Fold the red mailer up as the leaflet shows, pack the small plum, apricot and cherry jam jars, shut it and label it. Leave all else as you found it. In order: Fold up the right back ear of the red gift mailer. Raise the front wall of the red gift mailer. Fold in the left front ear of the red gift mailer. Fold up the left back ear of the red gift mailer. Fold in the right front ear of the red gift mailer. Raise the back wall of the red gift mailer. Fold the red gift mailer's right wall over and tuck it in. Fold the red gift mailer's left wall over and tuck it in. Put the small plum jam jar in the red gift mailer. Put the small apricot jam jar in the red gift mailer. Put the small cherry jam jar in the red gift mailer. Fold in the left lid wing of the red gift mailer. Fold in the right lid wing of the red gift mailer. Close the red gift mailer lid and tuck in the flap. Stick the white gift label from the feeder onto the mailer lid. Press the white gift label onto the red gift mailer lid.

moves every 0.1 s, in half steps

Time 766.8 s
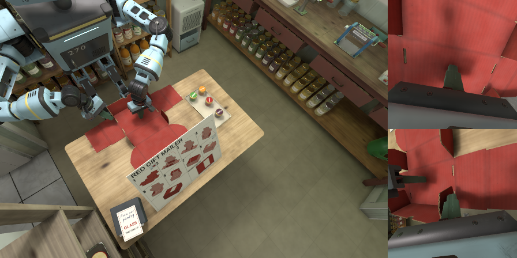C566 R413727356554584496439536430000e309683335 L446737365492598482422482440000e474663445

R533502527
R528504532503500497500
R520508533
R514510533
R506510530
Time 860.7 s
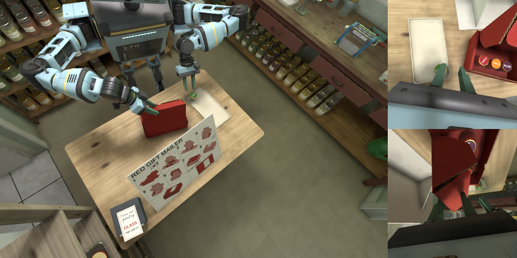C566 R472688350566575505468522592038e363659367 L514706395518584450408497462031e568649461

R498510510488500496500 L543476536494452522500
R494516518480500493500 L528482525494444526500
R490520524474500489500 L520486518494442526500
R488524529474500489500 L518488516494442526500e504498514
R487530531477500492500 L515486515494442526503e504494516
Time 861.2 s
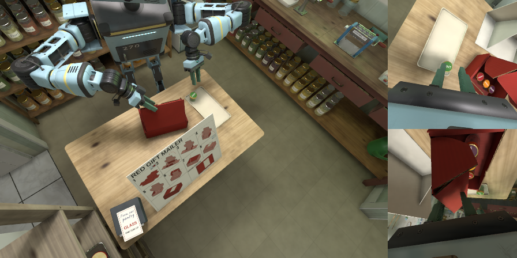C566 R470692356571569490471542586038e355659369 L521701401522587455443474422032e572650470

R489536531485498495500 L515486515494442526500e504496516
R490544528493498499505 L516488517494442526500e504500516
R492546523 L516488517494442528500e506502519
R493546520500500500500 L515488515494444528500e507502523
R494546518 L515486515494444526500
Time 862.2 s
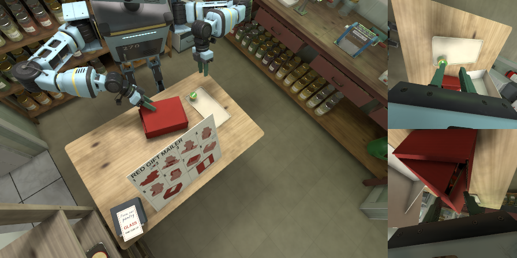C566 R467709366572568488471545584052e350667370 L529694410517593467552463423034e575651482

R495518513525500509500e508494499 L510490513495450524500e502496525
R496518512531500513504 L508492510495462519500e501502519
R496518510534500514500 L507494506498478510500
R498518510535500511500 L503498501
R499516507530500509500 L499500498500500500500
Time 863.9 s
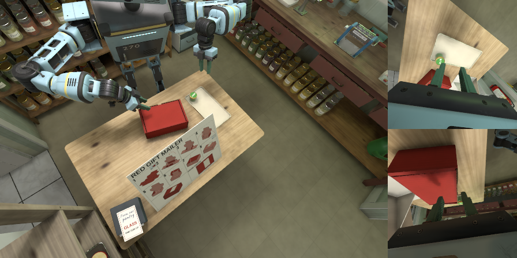C566 R457707365558579518454514588036e349666370 L531692412513594468576470443034e576651486

R406474441469452504487e452492520
R406478446467452505500
R409476458464452508492
R422480489459454517500
R438478523455458523495
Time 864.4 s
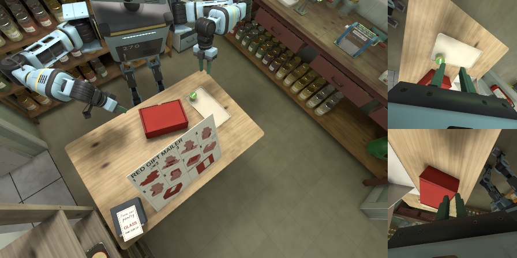C566 R432700355544589513420532552015e337664376 L531692412513594468576470443034e576651486

R451478549452462526500 L501500502
R458480561451464529497
R462478565451466529500e492460512
R463478563453466528495e500456511
R468480554459472526500
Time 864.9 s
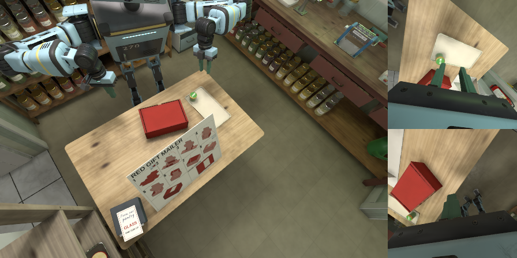C566 R420694371519596481403521508000e334654380 L531692412513594468576470443034e576651486

R475484543469478519500
R486490523483486511500
hold
hold
hold
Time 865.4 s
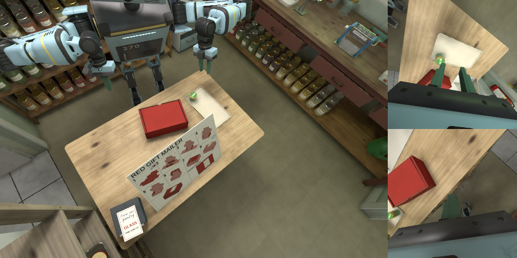C566 R417692377513594468401512495000e335650380 L531692412513594468576470443034e576651486

hold
hold
R501500502
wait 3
B500501499
B499503498
B497505496
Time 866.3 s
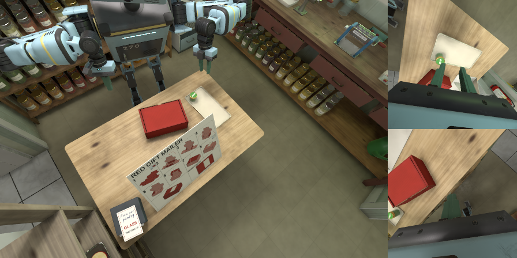C566 R417692377513594468401512495000e335650381 L531692412513594468576470443034e576651486

R503500501 B495508494
B493511491
R501500502 B492513489
B490515487
B489518485
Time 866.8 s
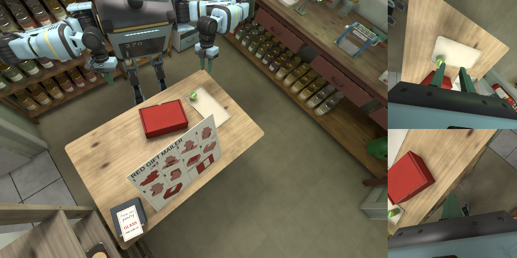C566 R418692384512594468401512499000e336650390 L533692415512594468574470440034e580651487

B488521483
B486523482
B485525480
B484527478
B482529476
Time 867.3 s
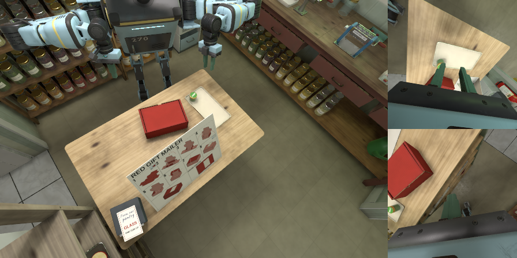C566 R420692397509594467401512506000e339650409 L536692419509594467570470435034e589651488

B481531475
B481533474
B480534472
B479536471
B478537470
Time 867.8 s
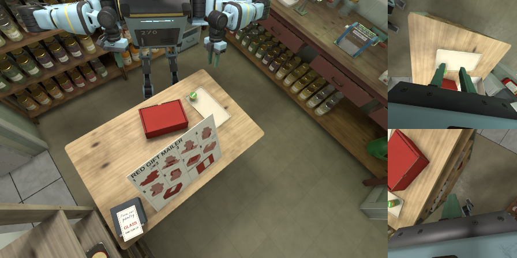C566 R424692415506594466402512516000e345650436 L542692425506594466562470428034e602651488

B478538470
B477539469
B477539468
B477539467
B477540468
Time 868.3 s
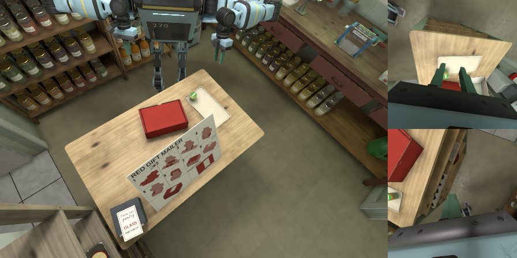C566 R431692436502594466405512528000e355650466 L550692432502594466553470421034e617651486

B476540468
B476540468
B477540468
B477540468
B477539468
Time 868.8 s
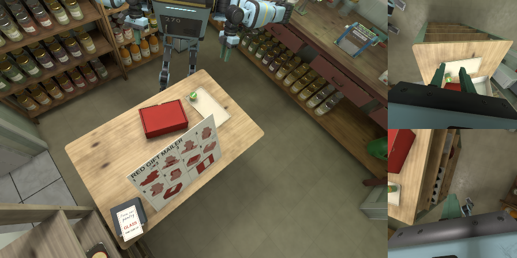C566 R442692456497594466409512539000e370650495 L559692437498594466543470415034e632651483

B478538469
B478537470
B479535471
B480534472
B480533474
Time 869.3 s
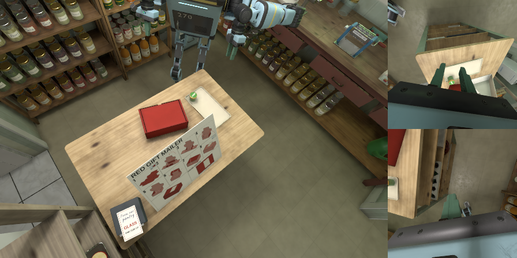C566 R453692473494594466414512550000e386650520 L567692441494594466533470411034e645651478

B481531475
B483529476
B484527478
B485525480
B486523481
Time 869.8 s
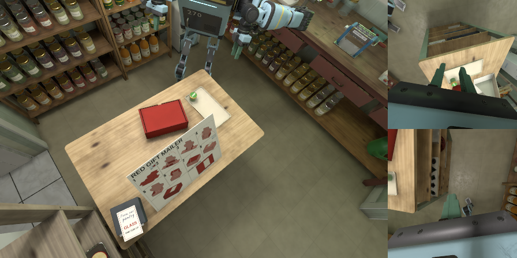C566 R463692485491594467419512557000e400650538 L574692443491594467525470408034e655651474

B487521483
B489519485
B490516487
B492513489
B493511491
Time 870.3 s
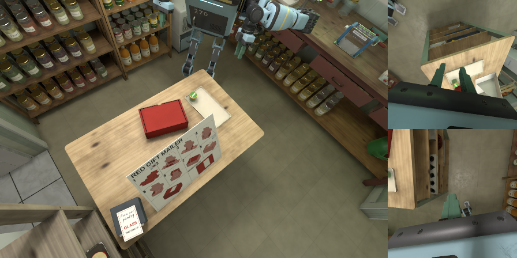C566 R470692492489594468422512561000e410650549 L579692444489594468520470407034e661651470

B495508493
B497505496
B499503498
hold
B500501499
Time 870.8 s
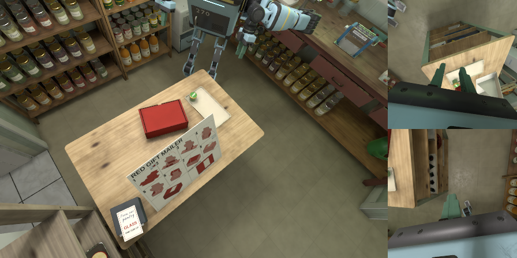C566 R472692494488594468423512563000e413650551 L580692444488594468519470406034e662651469

B500503499
B500505498
B501507497
B501509497
B501510496
